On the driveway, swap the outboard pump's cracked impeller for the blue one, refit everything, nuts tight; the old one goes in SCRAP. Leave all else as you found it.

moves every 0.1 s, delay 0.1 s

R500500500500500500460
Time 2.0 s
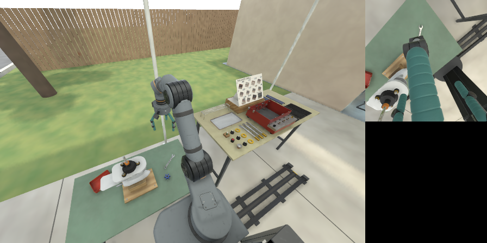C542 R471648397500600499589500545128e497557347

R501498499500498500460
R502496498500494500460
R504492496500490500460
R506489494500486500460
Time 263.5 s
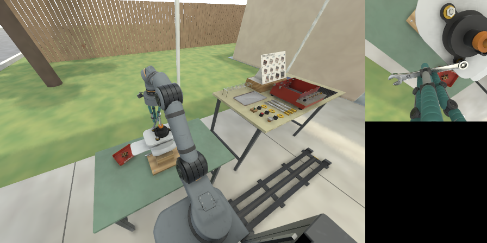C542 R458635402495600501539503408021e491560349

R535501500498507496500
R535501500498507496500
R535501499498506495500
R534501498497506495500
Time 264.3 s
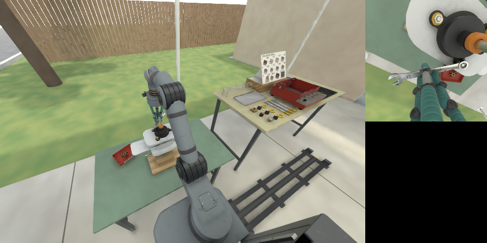C542 R462635401495600502519503402021e494557346

R534501495497506496500
R533501494497506495500
R533501494496505495500
R533502493496505496500
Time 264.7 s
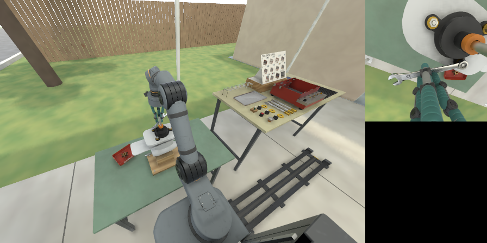C542 R464635400496600503510503401021e495556345

R533501492496506496500
R533501491496506495500
R533502490496507495500
R534502489496509495500
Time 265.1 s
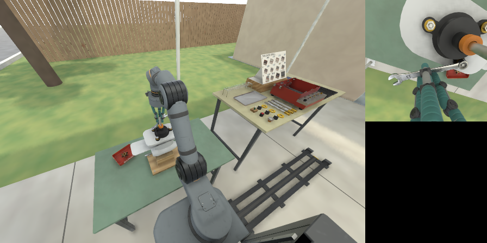C542 R465635400495600504505504400021e496555343

R506496497501500501500
hold
hold
hold
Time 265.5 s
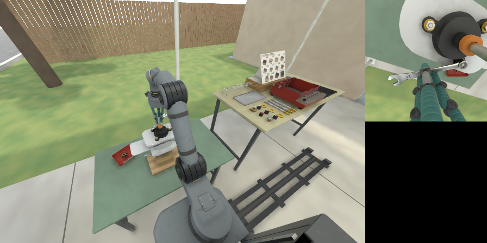C542 R462635400493600505505506400021e493555343

hold
R521498495497504496500
R531500492495506494500
R533500491495506493500
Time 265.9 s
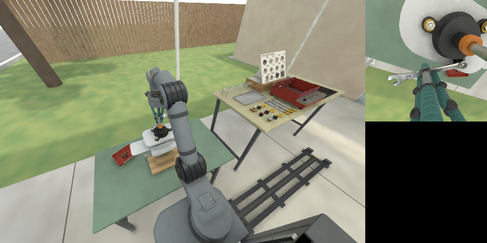C542 R464635400494600504504505400021e495555343

hold
R531500491495505494500
hold
hold
R528500492495503494500
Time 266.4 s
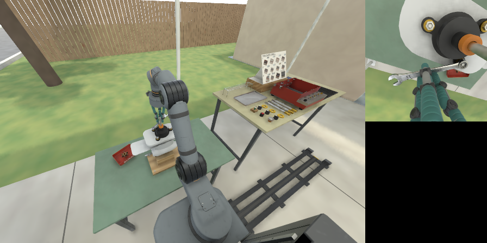C542 R465635400494600504504504400021e496555343

R523500494495501494500
R514500497496498494500
R505500500496494494500
R501500501497493495500
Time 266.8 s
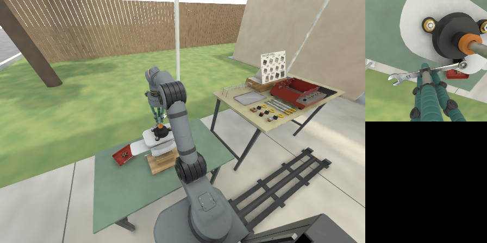C542 R462635401498600501507501400021e491558347

R498500502499493497500
R499499502
hold
hold
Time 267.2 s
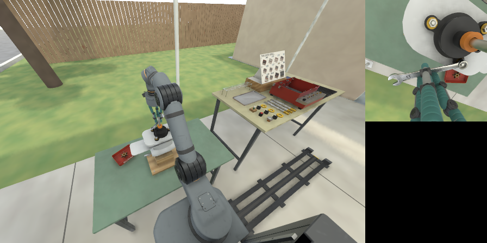C542 R461635401500600500512500401021e488560349

hold
R501495501
R501491501500499500500
R500490505500497500500
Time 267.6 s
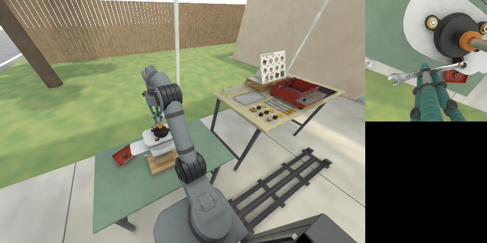C542 R461633402500600500513500401021e488561350

R498491510500494500500
R497495518500490500500
R498499524500486500500
R503501523500484500500
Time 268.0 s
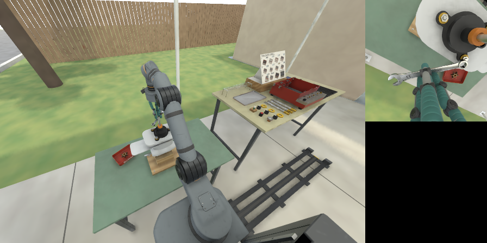C542 R460631409500600500527500404021e486568358

R508500517500484501500
R512499511501483500500
R515499507501483500500
R516500501500483500500
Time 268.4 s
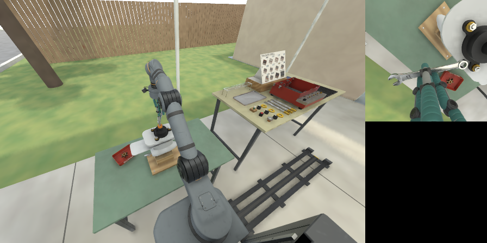C542 R465631414500600500551500414021e489573363

R516500496500484500500
R514499489500484500500
R510499483500484500500
R505501478500484499500
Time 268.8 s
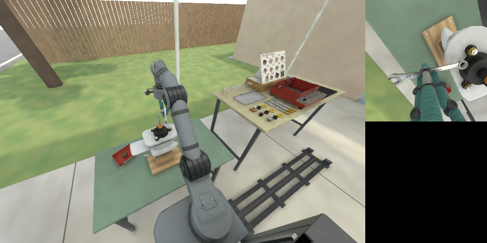C542 R471631410499600500571501429021e495564357

R501503476500485499500
R499504481500490500500
R499505488499495500500
R500504495499498500500
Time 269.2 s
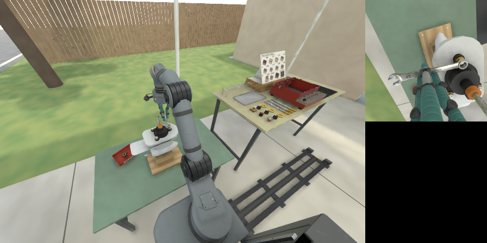C542 R471633403500600500581500441021e497558349

hold
hold
hold
R501501502499501499500
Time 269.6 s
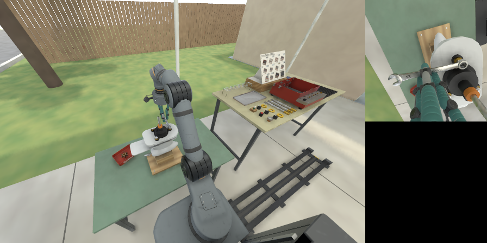C542 R471633402500600500581500442021e497558349

R501503503498501499500
R500504502
R499502500
R499500498
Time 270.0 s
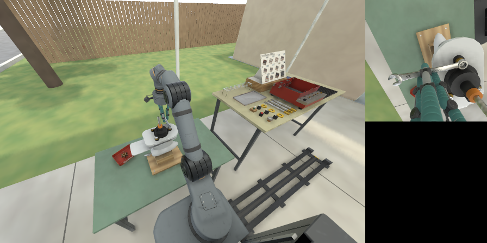C542 R471635403501600498581498441021e496559351

R499500498
R501501499
hold
R501500501
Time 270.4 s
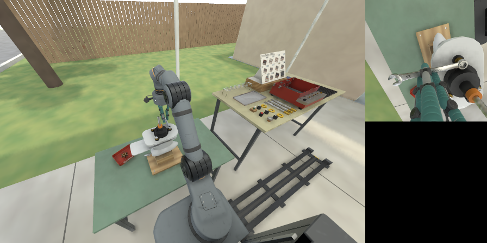C542 R471635402501600498581499441021e496559350

R501501502
R500502501
hold
R500501500
